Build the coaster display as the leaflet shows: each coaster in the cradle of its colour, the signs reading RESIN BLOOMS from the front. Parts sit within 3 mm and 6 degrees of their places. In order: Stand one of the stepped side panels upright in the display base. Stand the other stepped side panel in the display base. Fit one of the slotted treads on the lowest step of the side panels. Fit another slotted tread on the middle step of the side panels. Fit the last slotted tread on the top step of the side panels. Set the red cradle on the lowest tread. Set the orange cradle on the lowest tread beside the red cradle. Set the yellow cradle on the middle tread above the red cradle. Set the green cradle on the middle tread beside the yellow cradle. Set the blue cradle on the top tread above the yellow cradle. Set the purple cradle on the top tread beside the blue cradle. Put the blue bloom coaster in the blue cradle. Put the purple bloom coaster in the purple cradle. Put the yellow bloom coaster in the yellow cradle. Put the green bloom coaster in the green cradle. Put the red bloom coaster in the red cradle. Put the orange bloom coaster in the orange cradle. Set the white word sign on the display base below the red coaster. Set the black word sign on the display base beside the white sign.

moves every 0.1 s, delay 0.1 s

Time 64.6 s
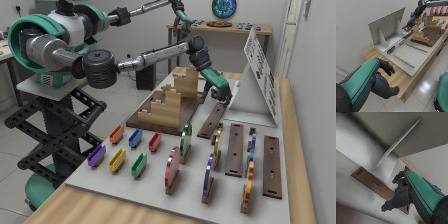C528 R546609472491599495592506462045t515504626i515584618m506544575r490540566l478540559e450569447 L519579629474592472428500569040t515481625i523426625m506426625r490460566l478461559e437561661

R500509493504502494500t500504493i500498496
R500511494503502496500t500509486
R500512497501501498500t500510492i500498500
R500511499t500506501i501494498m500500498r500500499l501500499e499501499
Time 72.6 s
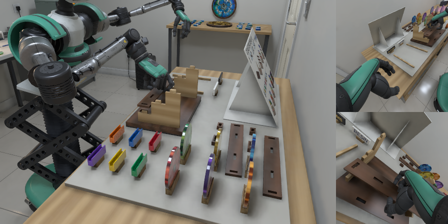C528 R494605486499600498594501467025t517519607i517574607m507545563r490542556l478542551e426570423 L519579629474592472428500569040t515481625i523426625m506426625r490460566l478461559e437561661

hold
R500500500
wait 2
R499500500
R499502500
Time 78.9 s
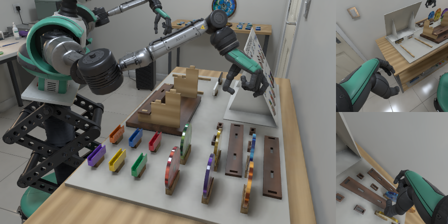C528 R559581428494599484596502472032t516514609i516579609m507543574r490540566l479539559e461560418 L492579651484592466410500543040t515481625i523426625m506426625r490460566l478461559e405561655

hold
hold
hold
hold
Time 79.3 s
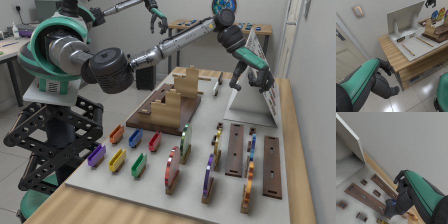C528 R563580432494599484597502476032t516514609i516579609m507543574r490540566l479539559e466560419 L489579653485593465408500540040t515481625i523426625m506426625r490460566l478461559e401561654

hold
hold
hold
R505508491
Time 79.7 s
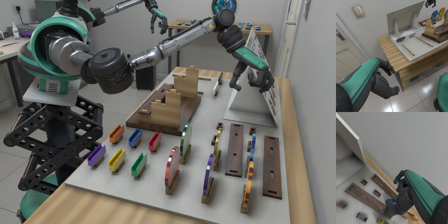C528 R563581432495599484597501476032t516514609i516579609m507543574r490540566l479539559e465560419 L489579653485592465408500540040t515481625i523426625m506426625r490460566l478461559e401561654

R512519482500501500500
R517530474499502500500
R519535471498503500500
R520538470498504499500
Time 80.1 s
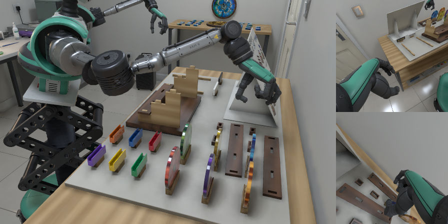C528 R568589424494598484597502474032t516514609i516579609m507543574r490540566l479539559e466562420 L489579653485593465408500540040t515481625i523426625m506426625r490460566l478461559e401561654

R520538470498504499500
R519539470497504499500
R518538473497503499500
R515535479498502499500
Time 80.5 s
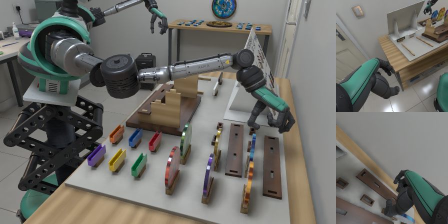C528 R575605412493598481595501468032t516514609i516579609m507543574r490540566l479539559e470566425 L489579653485593465408500540040t515481625i523426625m506426625r490460566l478461559e401561654

R511528485
R505519492
R502511497
R500505499
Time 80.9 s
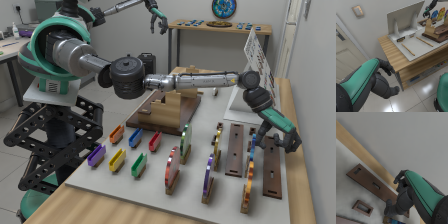C528 R579616406493598480595500467032t516514609i516579609m507543574r490540566l479539559e474569430 L489579653485593465408500540040t515481625i523426625m506426625r490460566l478461559e401561654

R500502500
hold
hold
hold
R499502500
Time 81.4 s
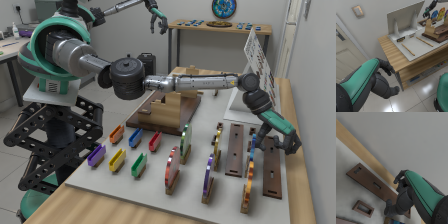C528 R579617406493598480595500467032t516514609i516579609m507543574r490540566l479539559e474569430 L489579653485592465408500540040t515481625i523426625m506426625r490460566l478461559e401561654

R498506498501500500500
R498511497
R499514498
R499514498
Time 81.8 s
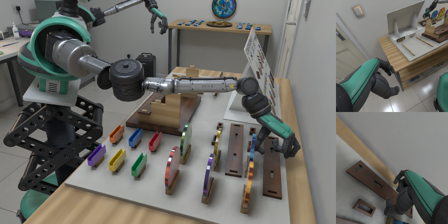C528 R578619405493598481594500467032t516514609i516579609m507543574r490540566l479539559e474570430 L489579653485592465408500540040t515481625i523426625m506426625r490460566l478461559e401561654

R498511495
R498507494
R498503496
hold
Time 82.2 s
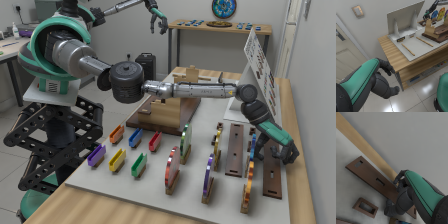C528 R578624404494598481595500467032t516514609i516579609m507543574r490540566l479539559e474572430 L489579653485592465408500540040t515481625i523426625m506426625r490460566l478461559e401561654

R499502499500500501500t499499500i500501501
hold
hold
Rt500503498i500498499
Rt501506497i501495498
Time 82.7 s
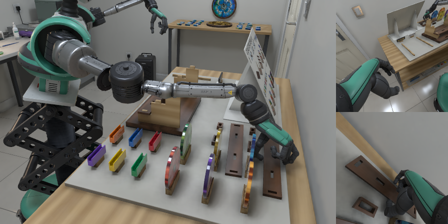C528 R578624404493598481595500468033t515513609i516579609m507543574r490540566l479539559e474572430 L489579653485592465408500540040t515481625i523426625m506426625r490460566l478461559e401561654

Rt501505498
Rt500499500
Ri500495500
hold
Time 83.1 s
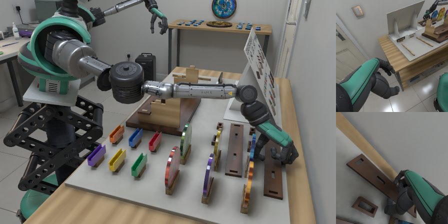C528 R578624404493598481595500467027t516517607i516576607m507543574r490540566l479539559e474572430 L489579653485592465408500540040t515481625i523426625m506426625r490460566l478461559e401561654

Ri500495500
Rt500502500i500499500
Rt500505499i500498499m500500498r500500498l500501498
Rt501507499i501496498m500500497r500500497l501500497
Ri501495498m500500497l501500497
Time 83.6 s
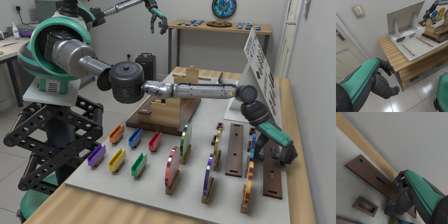C528 R577624404493598481595500467026t516517607i517573607m507543574r490540566l479539559e474572430 L489579653485592465408500540040t515481625i523426625m506426625r490460566l478461559e401561654

R501496501t501506499i501494499m500500497r500500497l501501498
R501492502t500503499i500496500m500500497r500500497l500500498
R501486505t500502499i500497500m500500497l500500498
R501482506m500500497r500501497l500501498
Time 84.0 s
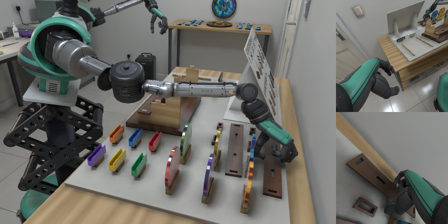C528 R578623404493598481595501467025t516518607i516573608m507544569r490540561l479540555e474572430 L489579653485592465408500540040t515481625i523426625m506426625r490460566l478461559e401561654

R502483505i501495499m500501498r500501498
R501489503t500503499i501495498m500501498
Ri501494498m500501498r500501498l500501499
R500498500t499504499m500500498l500501498
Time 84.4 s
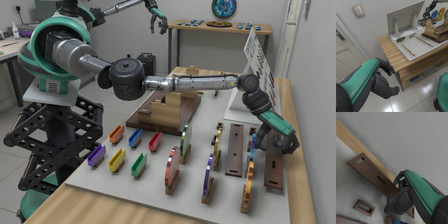C528 R578617406493598481595501467025t517518607i517573608m507544566r490541559l479541553e474570430 L489579653485592465408500540040t515481625i523426625m506426625r490460566l478461559e401561654

Rt499505499i501493498m500500498r500501498
Rt499506498m500500498r500501498
Rl500500499
hold
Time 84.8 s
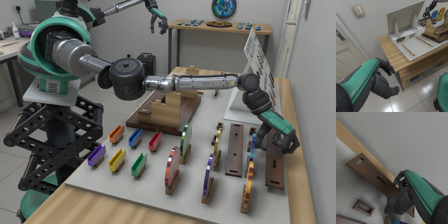C528 R578617406493598481595501467025t516518607i517573608m507545564r490542557l478542552e474570430 L489579653485592465408500540040t515481625i523426625m506426625r490460566l478461559e401561654

R500497501
R499483501
R498467502
R494453503
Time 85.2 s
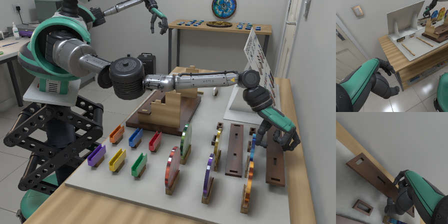C528 R578613407493598481595501468025t516519607i517573608m507545563r490542556l478542551e474569430 L489579652485592465408500540040t515481625i523426625m506426625r490460566l478461559e401561654

R490447507
R484446511
R479450515
R472456521e484488481
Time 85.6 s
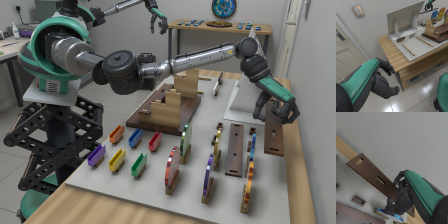C528 R574592410493598481595500468025t516519607i517573608m507545563r490542556l478542551e472563426 L489579653485592465408500540040t515481625i523426625m506426625r490460566l478461559e401561654

R467463526499500500500
R461472530
R458479532499500501500
R455487534
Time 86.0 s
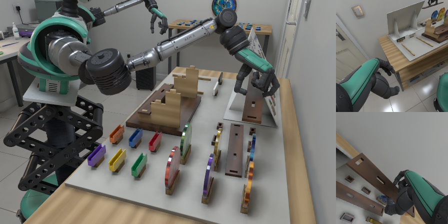C528 R560578421494598479595499468025t516519607i517573608m507545563r490542556l478542551e464560418 L489579653485592465408500540040t515481625i523426625m506426625r490460566l478461559e401561654

R454493535
R454498536500501501500
R455500536499500501500
R455500537499500502500
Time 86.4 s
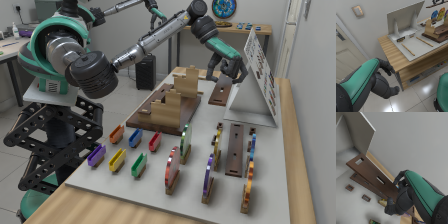C528 R542575436494597478594498467025t516519607i517573608m507545563r490542556l478542551e456560412 L489579653485592465408500540040t515481625i523426625m506426625r490460566l478461559e401561654

R456500538
R457500540500500501500e499496499
R458500540499500501500
R462500539
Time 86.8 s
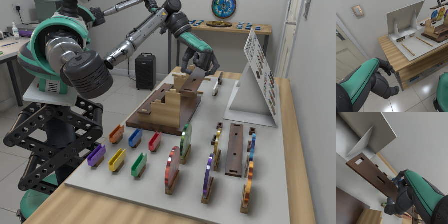C528 R527575449494597477595498468025t516519607i517573608m507545563r490542556l478542551e453559410 L489579653485592465408500540040t515481625i523426625m506426625r490460566l478461559e401561654

R467500539e513492509
R471502542500500501500e515479512
R474505546499500501500e518466517
R478517543e518472518
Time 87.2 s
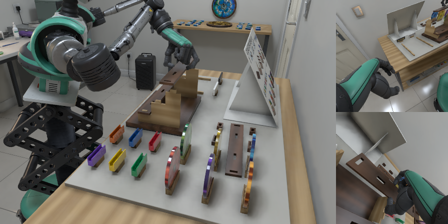C528 R512575468494597475595498468025t516519607i517573608m507545563r490542556l478542551e458555413 L489579652485593465408500540040t515481625i523426625m506426625r490460566l478461559e401561654

R483531536e516484517
R489540523500500501500e512499511
R494538511e507507505
R497529503e503509502
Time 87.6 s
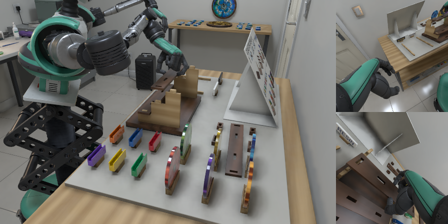C528 R506588481493596474595498467025t516519607i517573608m507545563r490542556l478542551e464548419 L489579653485592465408500540040t515481625i523426625m506426625r490460566l478461559e401561654

R499517501t501504499r499501499e501505501
R500507501i501494498
R500503500t500502499i500496498r499500500
R500501500t499501499m500500502r500499502l501499502
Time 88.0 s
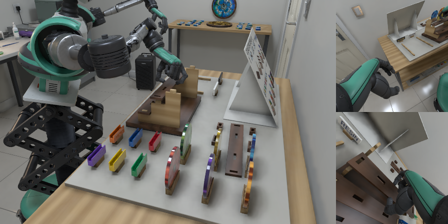C528 R506595482493596474595498467025t517519607i517573608m507545563r490543556l478542551e465550420 L489579653485592465408500540040t515481625i523426625m506426625r490460566l478461559e401561654

hold
R499500500m500500503r500499502
hold
hold
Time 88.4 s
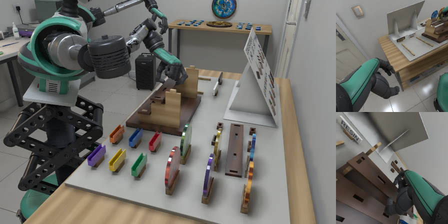C528 R506595482493596474595498467025t516518607i517573607m507545566r490542558l479541553e465551419 L489579653485592465408500540040t515481625i523426625m506426625r490460566l478461559e401561654

hold
R501500500
R502500501499500501500
R502501501
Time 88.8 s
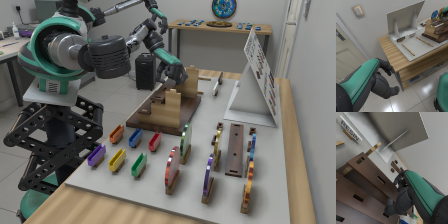C528 R506595482493596474595498467025t516518607i517573607m507545566r490541558l479541553e465551419 L489579653485592465408500540040t515481625i523426625m506426625r490460566l478461559e401561654

R501502501499500501500
R500502500
R500502500
R500502500
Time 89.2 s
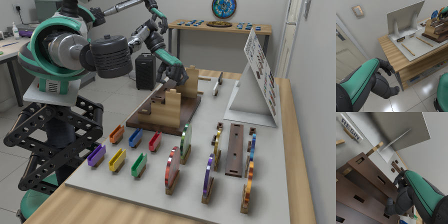C528 R506596482491596473595499467025t516518607i517573607m507545566r490541558l479541553e466551420 L489579653485592465408500540040t515481625i523426625m506426625r490460566l478461559e401561654

R500502500
R500503500
R499504500
R499505500
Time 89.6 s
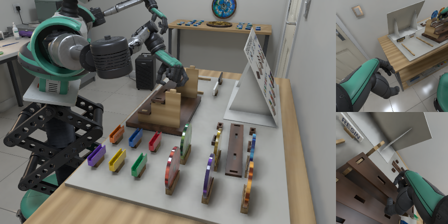C528 R506597482491596473595499467025t516518607i517573607m507545566r490541558l479541553e466551420 L489579653485592465408500540040t515481625i523426625m506426625r490460566l478461559e401561654

R500505500
R500504500
hold
hold
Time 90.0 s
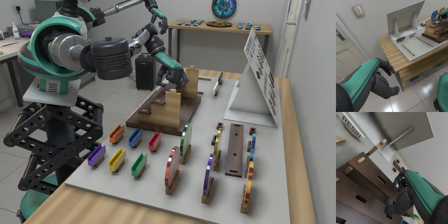C528 R506599482492596473595499467025t516518607i517573607m507545566r490541558l479541553e466552420 L489579653485592465408500540040t515481625i523426625m506426625r490460566l478461559e401561654

Rr500500501l500500501
Rt500501500i500498500
R500499500t500499500i500500501r500500499l500500499
Ri500501500r500500499l500500499
R500499499t500498500i500502499
Rt499498500i500502499
R501497499t499496503i500503500
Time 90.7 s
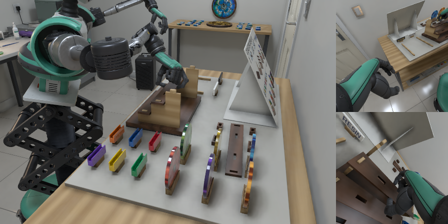C528 R506599482491596473595499468027t516517607i516574607m507545566r490541558l478541553e466552420 L489579653485592465408500540040t515481625i523426625m506426625r490460566l478461559e401561654

R507489493i499504502r500500501l501500501
R516481485501500501500t500498501m500499504r500500503l500500502
R528483473503500503500i499502502m500499505r500500504l500500503
R538492463505500505500t500502499
